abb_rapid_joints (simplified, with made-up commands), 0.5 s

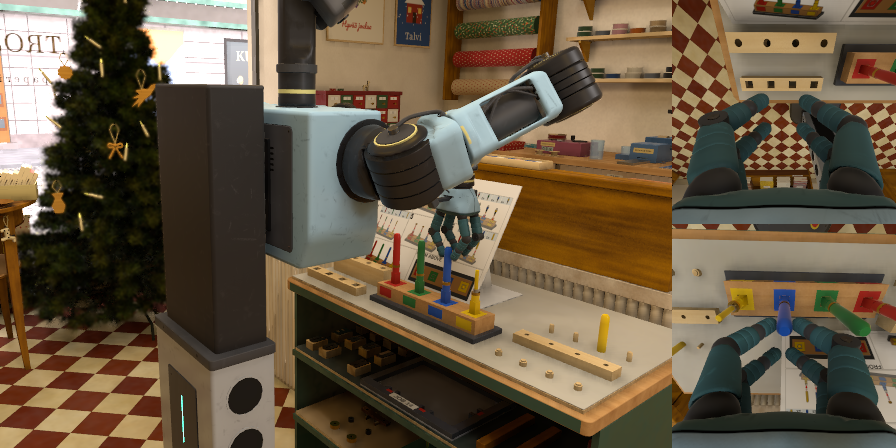R joints 117 19 -118 104 -68 67 162, 418 -34 159, 0 0 -100, -4 100 0, 14, tips 19 -14 131, 19 16 131, -19 9 129, -19 -11 129. L joints 117 77 -111 128 -82 90 -40, 371 282 195, 0 -1 -100, 0 -100 1, 30, tips 18 23 131, 19 -23 131, -19 -23 131, -19 23 131. Torso joints 690. Base. Camera -482 -801 481, 59 77 -23, 79 -61 1
T_ROB_R: MoveAbsJ [117.1,19.0,-118.1,104.2,-67.9,67.3,162.2], v10, fine, tool0;
T_ROB_R: g_MoveTo 13.8;
T_ROB_R: Set_thumb [18.5,-14.2,131.4];
T_ROB_R: Set_index [18.6,15.8,131.1];
T_ROB_R: Set_middle [-18.6,9.1,129.1];
T_ROB_R: Set_ring [-18.6,-10.8,129.0];
T_ROB_L: MoveAbsJ [117.2,77.2,-111.1,128.5,-81.9,90.4,-39.6], v10, fine, tool0;
T_ROB_L: g_MoveTo 30.1;
T_ROB_L: Set_thumb [18.1,23.0,130.6];
T_ROB_L: Set_index [18.6,-23.3,131.1];
T_ROB_L: Set_middle [-18.6,-22.6,131.3];
T_ROB_L: Set_ring [-18.6,22.8,131.2];
Set_torso [689.5];
Set_base [0.0,0.0,0.0];

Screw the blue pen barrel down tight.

T_ROB_R: MoveAbsJ [112.9,18.7,-113.1,104.1,-71.7,70.8,121.3], v40, fine, tool0;
T_ROB_R: g_MoveTo 24.2;
T_ROB_R: Set_thumb [18.5,-20.7,131.4];
T_ROB_R: Set_index [18.6,20.8,131.1];
T_ROB_R: Set_middle [-18.6,18.9,131.0];
T_ROB_R: Set_ring [-18.6,-18.5,130.9];
T_ROB_L: g_MoveTo 30.0;
T_ROB_L: Set_thumb [18.1,23.8,130.5];
T_ROB_L: Set_index [18.6,-23.3,131.2];
T_ROB_L: Set_middle [-18.6,-22.4,131.2];
T_ROB_L: Set_ring [-18.6,23.1,131.2];
